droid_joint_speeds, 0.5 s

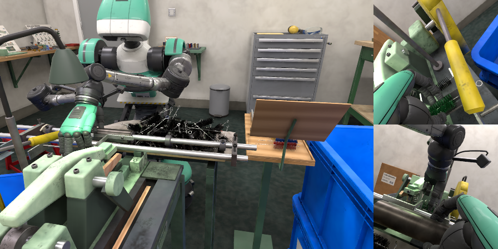R joints 79 37 -70 121 -9 -65 92, 638 14 765, 61 37 -71, 78 -8 63, 41, tips 15 20 124, 23 73 125, 7 79 125, -10 41 61, -21 40 55. L joints 105 7 -58 53 41 -76 34, 790 33 765, 0 1 -100, -100 8 0, 19, tips 15 -29 124, 24 -63 125, 6 -64 125, -10 -43 56, -22 -42 51. Torso joints 44. Base. Camera 1318 376 1092, -92 -10 -39, -10 99 -1

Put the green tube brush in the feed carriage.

[0.00, 0.00, 0.00, 0.00, 0.00, 0.00, 0.00, 0.72, 0.000, 0.000, 0.000, 0.000, 0.000, 0.000, 0.000, 0.000, 0.000, 0.000, 0.000, 0.000, 0.000, 0.000, 0.000, -0.02, 0.01, 0.00, 0.02, 0.00, 0.01, 0.01, 0.95, 0.000, 0.000, 0.000, 0.000, 0.000, 0.000, 0.000, 0.000, 0.000, 0.000, 0.000, 0.000, 0.000, 0.000, 0.000, 0.000, 0.000, 0.000, 0.000]
